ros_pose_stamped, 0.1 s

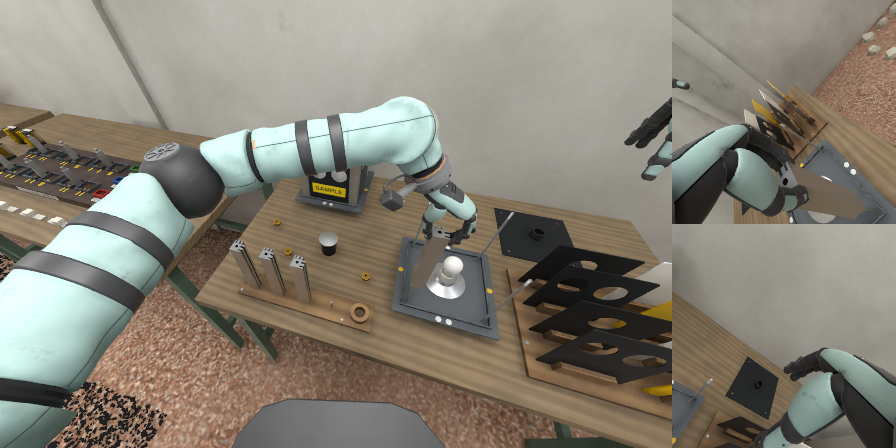R 442 -420 1207, 0 0 -100, 87 -50 0, 81, tips 13 -10 103, 18 89 104, 3 90 105. L 403 -172 1067, 4 -2 -100, 24 97 -1, 24, tips 14 -20 105, 19 -56 105, 4 -57 105. Base. Head 2 42. Camera 129 1 1393, 67 3 -74, 3 -100 0
right_pose: {position: {x: 0.4422, y: -0.4198, z: 1.2065}, orientation: {x: -0.865, y: -0.501, z: 0.002, w: 0.001}}
right_gripper: {position: 0.0806}
right_thumb: {thumb_x: 0.0126, thumb_y: -0.0103, thumb_z: 0.1033}
right_index: {index_x: 0.0178, index_y: 0.0890, index_z: 0.1043}
right_middle: {middle_x: 0.0034, middle_y: 0.0896, middle_z: 0.1053}
left_pose: {position: {x: 0.4027, y: -0.1725, z: 1.0670}, orientation: {x: 0.120, y: 0.992, z: -0.008, w: 0.023}}
left_gripper: {position: 0.0238}
left_thumb: {thumb_x: 0.0136, thumb_y: -0.0204, thumb_z: 0.1046}
left_index: {index_x: 0.0185, index_y: -0.0564, index_z: 0.1055}
left_middle: {middle_x: 0.0040, middle_y: -0.0572, middle_z: 0.1051}
base: {forward: 0.0000, left: 0.0000, turn_left: 0.000}
head: {pan: 0.033, tilt: 0.730}

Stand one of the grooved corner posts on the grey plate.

right_pose: {position: {x: 0.4418, y: -0.4201, z: 1.2064}, orientation: {x: -0.865, y: -0.501, z: 0.002, w: 0.001}}
left_pose: {position: {x: 0.4020, y: -0.1729, z: 1.0188}, orientation: {x: 0.120, y: 0.992, z: -0.010, w: 0.026}}
left_gripper: {position: 0.0089}
left_thumb: {thumb_x: 0.0154, thumb_y: -0.0399, thumb_z: 0.0992}
left_index: {index_x: 0.0175, index_y: -0.0430, index_z: 0.1015}
left_middle: {middle_x: 0.0041, middle_y: -0.0509, middle_z: 0.1031}
head: {pan: 0.035, tilt: 0.729}
